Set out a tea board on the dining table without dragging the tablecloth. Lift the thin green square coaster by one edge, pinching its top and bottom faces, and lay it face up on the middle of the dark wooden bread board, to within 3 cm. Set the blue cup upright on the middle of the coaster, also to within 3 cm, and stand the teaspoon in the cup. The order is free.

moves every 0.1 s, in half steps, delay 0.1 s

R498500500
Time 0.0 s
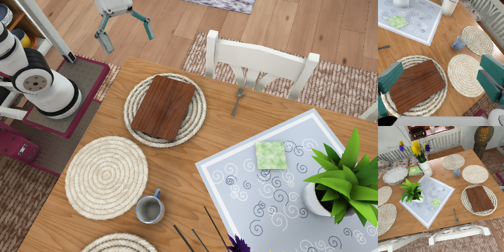C566 R447629371533559426425469442120e358557375

R509508492500496498500
R527518482499488496500
R549532470499478494500
R569544456498470490497
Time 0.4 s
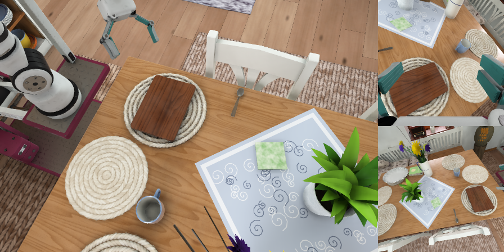C566 R452631368538558428428470438120e358557375

R580550449498466488500
R583552448498464490500
R582550451500466492500
R580550451503470493496
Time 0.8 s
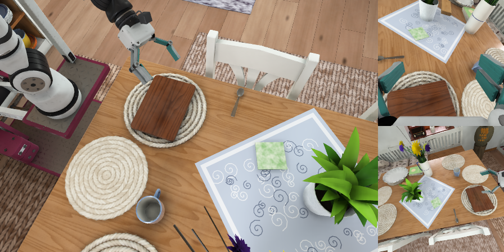C566 R470642357558554439443473422117e364558377

R580552449505472497500
R578552450509474502500
R578552450509476506500
R579552447512480510497
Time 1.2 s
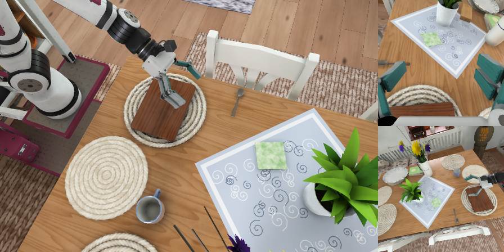C566 R488653346568556454460477412113e378560378

R577550448513482512500
R576550450513480512500
R572548455510478510500
R566548454508478509500
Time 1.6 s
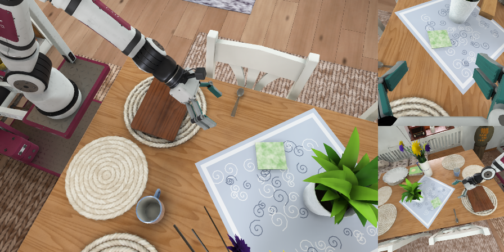C566 R505665335568566469475482405110e397567374

R561546457508476509497
R561546459507472507500
R561546459507468505500
R562548455507464503500
